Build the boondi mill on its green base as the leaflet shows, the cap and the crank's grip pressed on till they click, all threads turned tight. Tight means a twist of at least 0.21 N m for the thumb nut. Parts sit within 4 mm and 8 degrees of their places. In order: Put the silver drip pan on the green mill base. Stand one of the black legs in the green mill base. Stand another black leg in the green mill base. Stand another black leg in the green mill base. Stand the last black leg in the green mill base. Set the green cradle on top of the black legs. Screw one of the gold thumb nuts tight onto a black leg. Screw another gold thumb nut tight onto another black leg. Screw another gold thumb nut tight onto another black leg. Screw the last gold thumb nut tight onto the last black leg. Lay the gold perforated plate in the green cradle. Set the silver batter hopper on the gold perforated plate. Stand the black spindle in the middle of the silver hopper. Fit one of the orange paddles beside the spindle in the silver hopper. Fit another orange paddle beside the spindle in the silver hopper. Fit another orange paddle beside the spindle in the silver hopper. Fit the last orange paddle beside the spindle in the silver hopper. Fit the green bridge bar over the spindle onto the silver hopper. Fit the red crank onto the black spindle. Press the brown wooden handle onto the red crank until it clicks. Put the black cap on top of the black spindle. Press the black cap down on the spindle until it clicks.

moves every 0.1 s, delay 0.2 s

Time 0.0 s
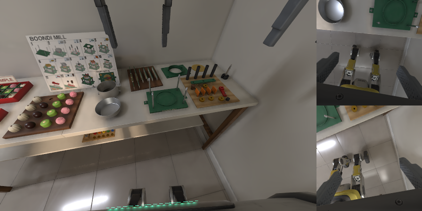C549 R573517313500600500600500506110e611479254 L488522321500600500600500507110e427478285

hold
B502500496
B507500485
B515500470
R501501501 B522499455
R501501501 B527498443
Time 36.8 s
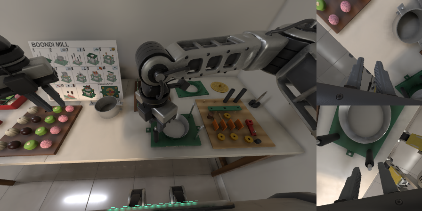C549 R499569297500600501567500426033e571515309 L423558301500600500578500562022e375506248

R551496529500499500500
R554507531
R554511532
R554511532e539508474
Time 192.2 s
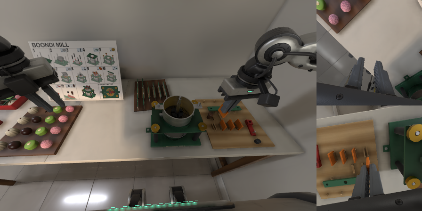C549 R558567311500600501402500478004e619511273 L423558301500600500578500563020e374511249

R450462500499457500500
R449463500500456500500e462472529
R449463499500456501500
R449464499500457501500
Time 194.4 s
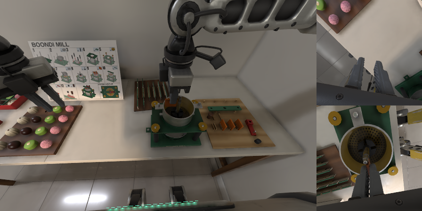C549 R511561310500600500504500400004e583502302 L423558301500600500578500563020e374511249

R499512500
R499509500
R499507500
R500506500
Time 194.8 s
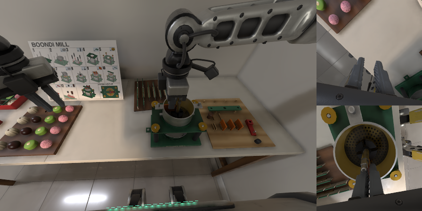C549 R511567310500600500504500400004e582505304 L423558301500600500578500563020e374511249

R500506500
hold
R500501500
hold
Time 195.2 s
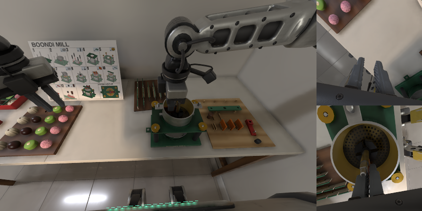C549 R511569310500600500504500400004e582506304 L423558301500600500578500563020e374511249

hold
R501505500
R501509500
R501510500
R500508500500500500510
R500505500
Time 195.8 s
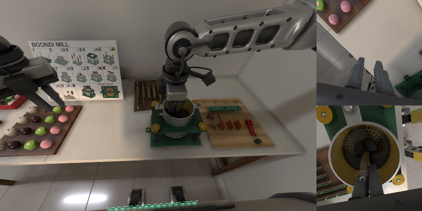C549 R511572310500600500504500400004e582507304 L423558301500600500578500563020e374511249

hold
hold
R500498500
R500490500
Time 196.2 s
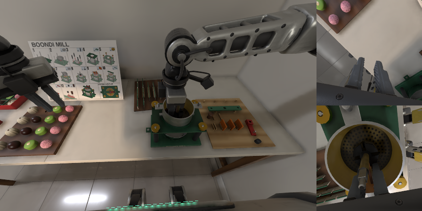C549 R511574310500600500504500400014e582508305 L423558301500600500578500563020e374511249

R500479500
R500462501
R501447501e502473490
R504441500500497500500
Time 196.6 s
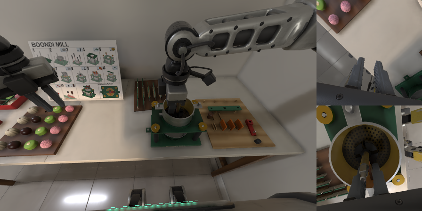C549 R511567310500600500504500400014e583504303 L423558301500600500578500563020e374511249

R509445499500493500500
R520466500499485500500
R533490501499476500503
R544515501500468500500
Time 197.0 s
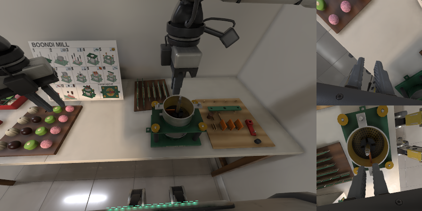C549 R514544310500600500512500401014e586496298 L423558301500600500578500563020e374511249

R552531501500463500500
R555538501500460500500e546533474 L500500500
R555539501500459499500e545530467
R554539500500459499500e540529463
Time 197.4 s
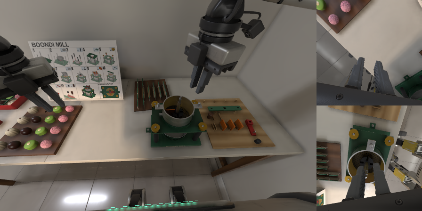C549 R534551311499600500557500418017e605508290 L423558301500600500578500563020e374511249

R555539500500460500500e536528458
R554539501500460500500e530524457
R551539501501462499500e523518459
R539540501501470499500
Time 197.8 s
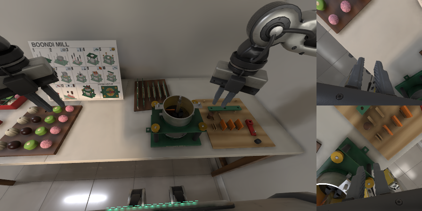C549 R557568311499600500593501464017e621520272 L423558301500600500578500563020e374511249

R526540501500480500500
R514532501500489500500
R505521500
R500510500500499499500
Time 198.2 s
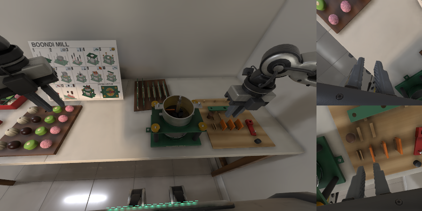C549 R572585312499600500600501502017e626525263 L423557301500600500578500563020e374511249

R500503500
hold
hold
R499509500
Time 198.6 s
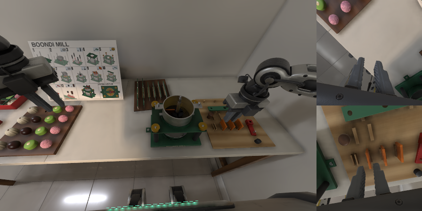C549 R573589312500600500600500504017e626525263 L423558301500600500578500563020e374511249

R499519500500501500500
R500523499
R500519500
R500512500
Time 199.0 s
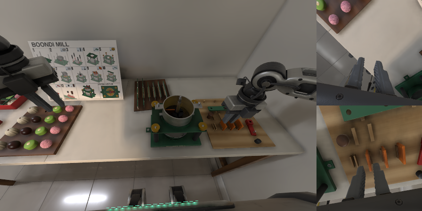C549 R573595312500600500600500503017e625527264 L423558301500600500578500563020e374511249

R500506500500500500483
hold
hold
hold
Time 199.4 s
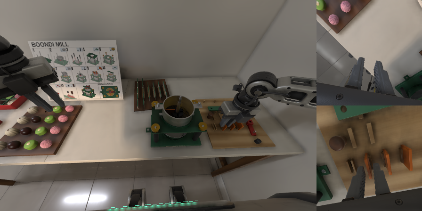C549 R573599312500600500600500503004e625528265 L423557301500600500578500563020e374511249

R500499500
R500494500
R500486500
R499477500
R497469500
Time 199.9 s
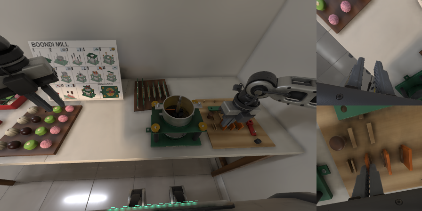C549 R573597312500600500600500503004e625527264 L423558301500600500578500563020e374511249

R488457501
R477448502500500500500
R465448504e487482529
R456452505e479476538
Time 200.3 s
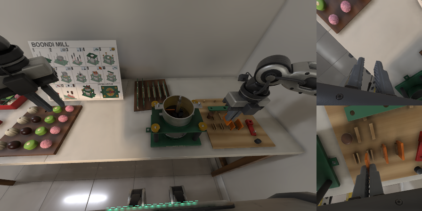C549 R569581312500600500600500503004e624523267 L423557301500600500578500563020e374511249

R451455505e471476543
R450457505e467476541
R450457505e464474537
R451457505e460471532
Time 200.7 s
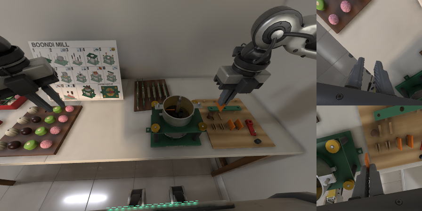C549 R550561314500600500600500503004e612513284 L423558301500600500578500563020e374511249

R451460505
R452466505
R459486504500499500500
R469509503
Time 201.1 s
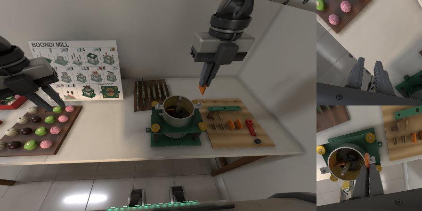C549 R529543316500600500600500503004e594502296 L423558301500600500578500563020e374511249

R482530503
R493541502
R498536500
R500523500e503508501
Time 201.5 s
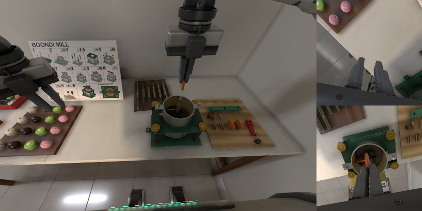C549 R517549317501600500600499504004e587505302 L423558301500600500578500563020e374511249

R500511500
hold
hold
hold
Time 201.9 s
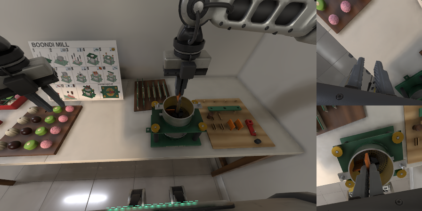C549 R517558317500600500600500504004e587508302 L423558301500600500578500563020e374511249

R501505500
R501510500500499501500
R500515502
R500518503500500500500
R500516502
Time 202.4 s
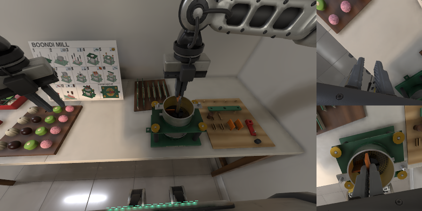C549 R517560317500600500600500505004e588510302 L423558301500600500578500563020e374511249

R500511501
R500509501
R500508500
R500507500
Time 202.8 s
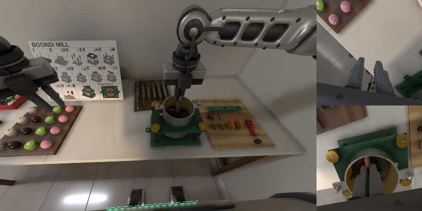C549 R517567318500600500600500505004e588513303 L423558301500600500578500563020e374511249

R500506500
hold
hold
hold
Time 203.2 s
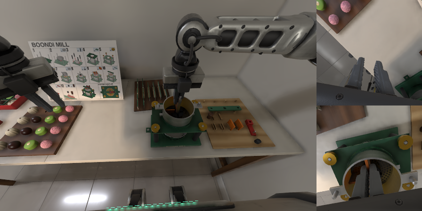C549 R517570318500600500600500505004e588514303 L423558301500600500578500563020e374511249

R500505500
R500510500
R500510500
R500507500500500500510
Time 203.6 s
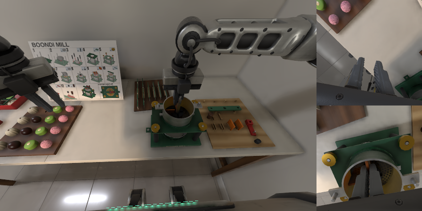C549 R517572318500600500600500505004e588515303 L423558301500600500578500563020e374511249

R500504500
hold
hold
R500499499
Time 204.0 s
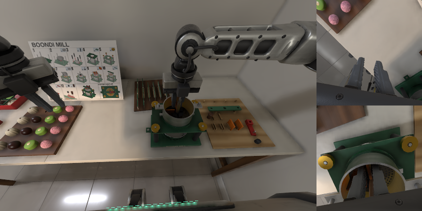C549 R517574318500600500600500505014e588516303 L423558301500600500578500563020e374511249

R500491499
R500479500
R501462501
R503450500e500474494
R512453499
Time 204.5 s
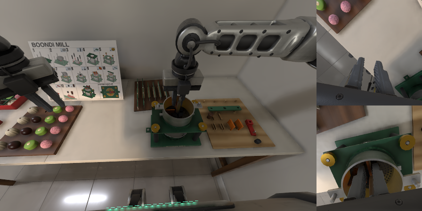C549 R517567317500600500600500505014e588512303 L423558301500600500578500563020e374511249

R523466498500500500503
R538493498
R549517497
R555531497
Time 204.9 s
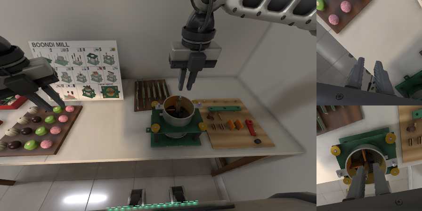C549 R524550317499600500600501505017e596507297 L423558301500600500578500563020e374511249

R556536497e542521464
R555538497
R555537496
R555537496
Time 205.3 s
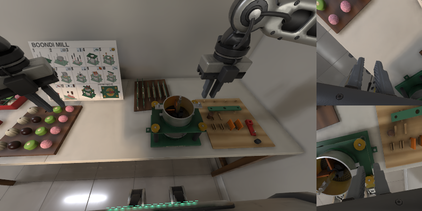C549 R548564316500600500600500505017e614516282 L423558301500600500578500563020e374511249

R554537497
R550535497
R543531498
R528524499
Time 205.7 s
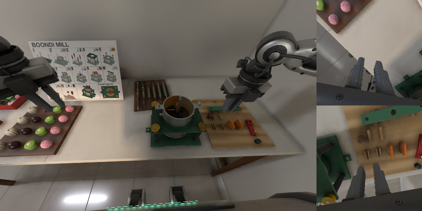C549 R571580315500600500600500505017e625524264 L423558301500600500578500563020e374511249

R513517500
R504509500
hold
hold
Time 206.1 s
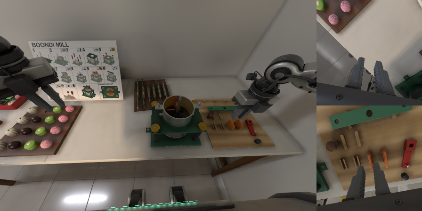C549 R582589314500600500600500505017e627526258 L423558301500600500578500563020e374511249

hold
hold
R499510500500501500500
R499519500
R500522500500501500500
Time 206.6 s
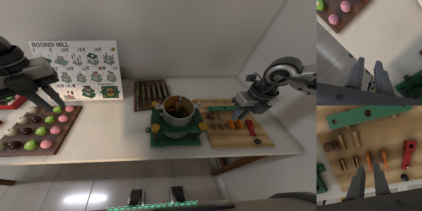C549 R582590314500600500600500505017e627526259 L423558301500600500578500563020e374511249

R500520500
R500513500
R500506500500500500483
hold
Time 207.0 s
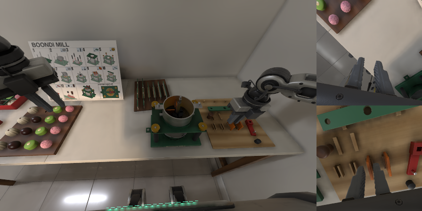C549 R582599314500600500600500503017e626528260 L423558301500600500578500563020e374511249

hold
hold
R500500500
R500494500
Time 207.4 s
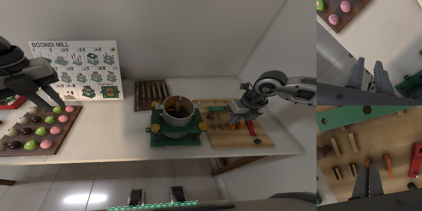C549 R582599314500600500600500503004e626528260 L423558301500600500578500563020e374511249

R500487500
R499479500
R497472499
R489460499
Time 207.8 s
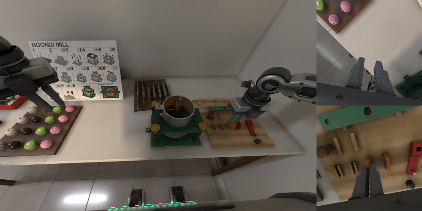C549 R582594314500600500600500503004e627527259 L423558301500600500578500563020e374511249

R478452497e497488510 Le500500500
R465452495
R457456494
R452459493
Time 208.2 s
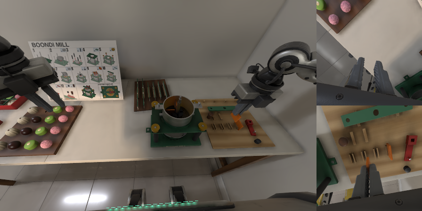C549 R573575313500600500600500503004e625523263 L423558301500600500578500563020e374511249

R450461493
R450461493500499500500e474474537
R451461493
R451461493
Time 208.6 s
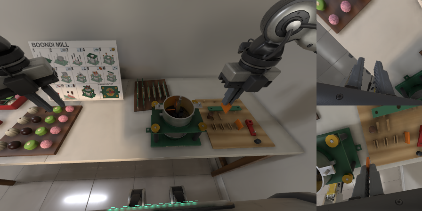C549 R551558310501600500600499504004e616514279 L423558301500600500578500563020e374511249

R451463492
R451467493
R454475493e461475520
R463497495e470486515
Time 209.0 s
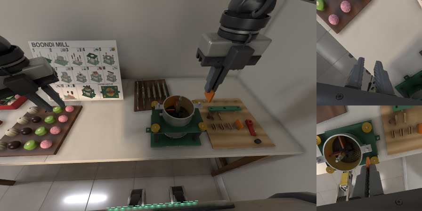C549 R530542306501600500600499504004e599502293 L423558301500600500578500563020e374511249

R473519497
R486536499
R495542499
R499534499
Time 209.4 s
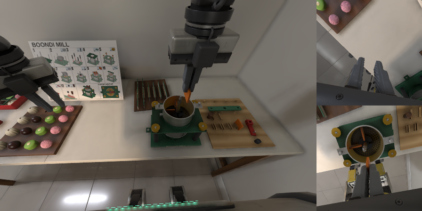C549 R518547305501600500600499504004e589501299 L423558301500600500578500563020e374511249

R500521500
R500510500
hold
hold
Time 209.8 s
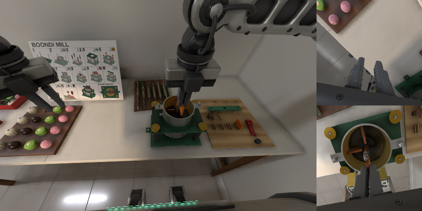C549 R518558304500600500600500504004e590506300 L423558301500600500578500563020e374511249

hold
R500504501
R500510501
R500516499
R500518498e501505501
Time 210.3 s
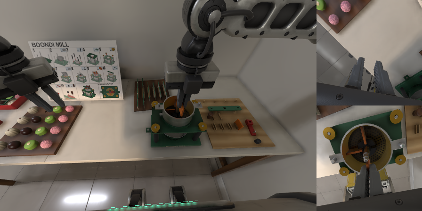C549 R518560305500600500600500504004e590507301 L423558301500600500578500563020e374511249

R500516498
R500511499
R500508499
R500507500
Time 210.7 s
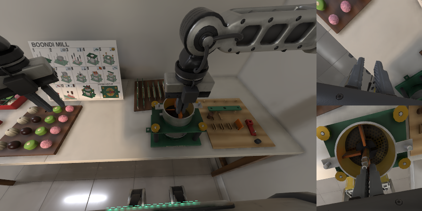C549 R518566304500600500600500504004e590509301 L423558301500600500578500563020e374511249

R500507500
R500506500
R500504500
hold
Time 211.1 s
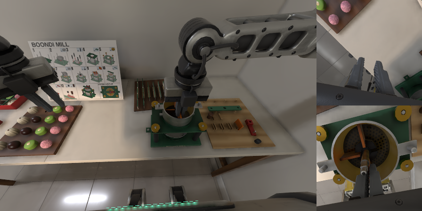C549 R518569304500600500600500504004e590511302 L423558301500600500578500563020e374511249

hold
hold
R500504500
R500509501
R500510501
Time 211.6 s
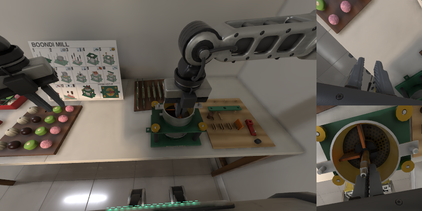C549 R518570304500600500600500504004e590511302 L423558301500600500578500563020e374511249

R500508500500500500510
R500505500
hold
R500500500
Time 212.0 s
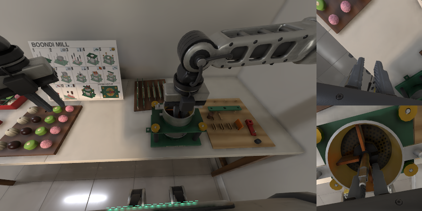C549 R518574304500600500600500504014e590513302 L423558301500600500578500563020e374511249

R500498500
R500490500
R500479500
R500462500
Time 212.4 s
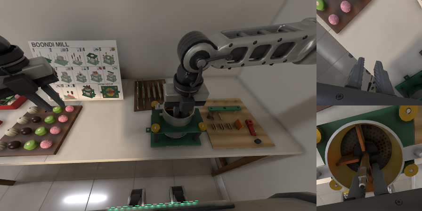C549 R518572304500600500600500504014e590512302 L423558301500600500578500563020e374511249

R501448500e501473492
R506445501
R514452501500500500503
R529476503
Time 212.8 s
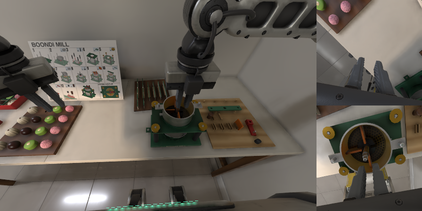C549 R519552304500600500600500504014e591503299 L423558301500600500578500563020e374511249

R542502505
R551523506e543522473
R554534507e544526467
R554538506e542528462
